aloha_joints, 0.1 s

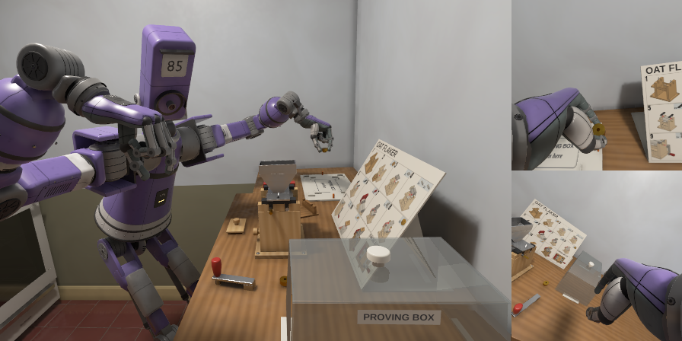R joints 114 75 -37 102 96 -87 4, 487 -340 319, 19 9 -98, 89 41 20, 17, tips 15 24 124, 15 69 125, 7 43 74, -10 40 66. L joints 137 92 -82 118 70 -81 81, 481 421 217, 31 -26 -92, -67 -74 -2, 12, tips 15 -26 124, 15 -61 125, 6 -45 63, -10 -43 56. Torso joints 366. Base. Camera 911 -657 437, -55 79 -25, 83 56 -6
[2.387, 1.607, -1.425, 2.068, 1.215, -1.406, 1.407, 0.12, 0.015, -0.026, 0.124, 0.015, -0.061, 0.125, 0.006, -0.045, 0.063, -0.010, -0.043, 0.056, 1.992, 1.303, -0.648, 1.777, 1.668, -1.517, 0.066, 0.18, 0.015, 0.024, 0.124, 0.015, 0.069, 0.125, 0.007, 0.043, 0.074, -0.010, 0.040, 0.066, 0.366, 0.000, 0.000, 0.000]

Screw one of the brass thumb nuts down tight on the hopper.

[2.374, 1.529, -1.398, 2.104, 1.294, -1.371, 1.352, 0.00, 0.016, -0.041, 0.120, 0.018, -0.046, 0.121, 0.006, -0.045, 0.063, -0.010, -0.043, 0.056, 1.969, 1.316, -0.652, 1.788, 1.672, -1.495, 0.063, 0.17, 0.015, 0.025, 0.124, 0.015, 0.069, 0.125, 0.006, 0.043, 0.074, -0.010, 0.040, 0.065, 0.372, 0.000, 0.000, 0.000]
